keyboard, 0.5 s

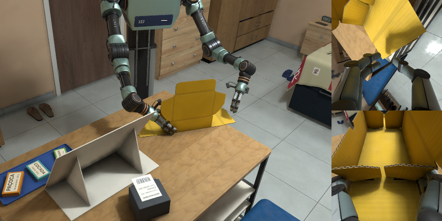R 73 933 1293, 75 61 26, 35 -2 -94, 126, tips 0 -91 135, 12 79 142, -12 74 146. L 429 911 1410, -26 77 -59, 31 64 70, 26, tips 0 22 146, 12 -21 147, -12 -21 147. Base. Camera 955, 4 56 83, 100 -7 0

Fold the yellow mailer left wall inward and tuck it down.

L> a12 f29 w1 q1
